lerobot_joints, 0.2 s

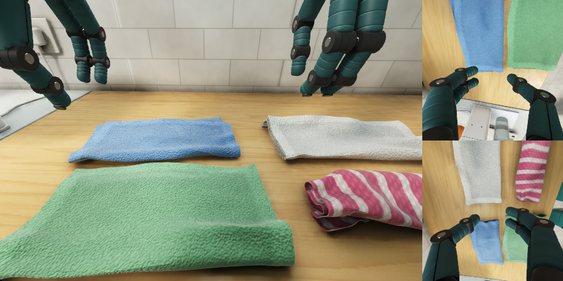R joints 98 57 -76 112 94 -85 -104, 430 -120 1011, 10 0 -99, -99 0 -10, 45, tips 0 -31 145, 12 31 147, -12 31 147. L joints 124 60 -114 117 -78 63 -108, 426 166 1001, 14 8 -99, -99 1 -14, 51, tips 0 35 146, 12 -33 147, -12 -33 147. Torso joints 486. Base. Head 0 33. Camera 202 0 1062, 84 0 -55, 0 -100 0
{"right_j1.pos": 97.6, "right_j2.pos": 56.9, "right_j3.pos": -76.5, "right_j4.pos": 112.0, "right_j5.pos": 94.1, "right_j6.pos": -84.9, "right_j7.pos": -103.8, "right_grip.pos": 36, "right_thumb_x.pos": 0.0, "right_thumb_y.pos": -31.5, "right_thumb_z.pos": 145.1, "right_index_x.pos": 11.5, "right_index_y.pos": 30.6, "right_index_z.pos": 146.5, "right_middle_x.pos": -11.5, "right_middle_y.pos": 30.7, "right_middle_z.pos": 146.7, "left_j1.pos": 124.3, "left_j2.pos": 59.9, "left_j3.pos": -113.8, "left_j4.pos": 116.6, "left_j5.pos": -77.9, "left_j6.pos": 63.1, "left_j7.pos": -107.7, "left_grip.pos": 40, "left_thumb_x.pos": 0.0, "left_thumb_y.pos": 34.6, "left_thumb_z.pos": 145.7, "left_index_x.pos": 11.5, "left_index_y.pos": -33.3, "left_index_z.pos": 146.9, "left_middle_x.pos": -11.5, "left_middle_y.pos": -32.8, "left_middle_z.pos": 146.5, "t1.pos": 485.6, "forward.pos": 0.0, "left.pos": 0.0, "turn_left.pos": 0.0, "pan.pos": 0.0, "tilt.pos": 33.0}

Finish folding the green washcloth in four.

{"right_j1.pos": 97.4, "right_j2.pos": 56.7, "right_j3.pos": -76.6, "right_j4.pos": 111.5, "right_j5.pos": 94.0, "right_j6.pos": -84.8, "right_j7.pos": -104.2, "right_grip.pos": 36, "right_thumb_x.pos": 0.0, "right_thumb_y.pos": -31.3, "right_thumb_z.pos": 145.1, "right_index_x.pos": 11.5, "right_index_y.pos": 30.3, "right_index_z.pos": 146.3, "right_middle_x.pos": -11.5, "right_middle_y.pos": 30.8, "right_middle_z.pos": 146.7, "left_j1.pos": 124.0, "left_j2.pos": 59.6, "left_j3.pos": -113.8, "left_j4.pos": 116.1, "left_j5.pos": -77.8, "left_j6.pos": 63.0, "left_j7.pos": -108.0, "left_grip.pos": 41, "left_thumb_x.pos": 0.0, "left_thumb_y.pos": 35.0, "left_thumb_z.pos": 145.5, "left_index_x.pos": 11.5, "left_index_y.pos": -33.1, "left_index_z.pos": 146.9, "left_middle_x.pos": -11.5, "left_middle_y.pos": -33.4, "left_middle_z.pos": 146.8, "t1.pos": 485.9, "forward.pos": -46.5, "left.pos": 0.0, "turn_left.pos": 0.1, "pan.pos": 0.0, "tilt.pos": 33.0}
